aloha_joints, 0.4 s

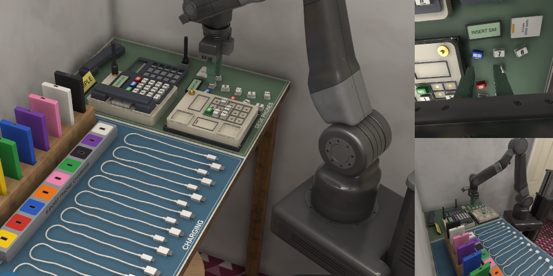R joints -3 31 92 0 57 -20, 515 -41 59, -1 1 -100, 38 -93 -1, 29. Torso joints 373. Base. Camera -466 1027 1013, 53 -57 -63, -71 -70 3
[-0.050, 0.547, 1.611, 0.007, 0.990, -0.340, 0.27, 0.373, 0.000, 0.000, 0.000]

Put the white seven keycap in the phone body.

[-0.002, 0.625, 1.551, 0.002, 0.967, -0.383, 0.27, 0.373, 0.000, 0.000, 0.000]
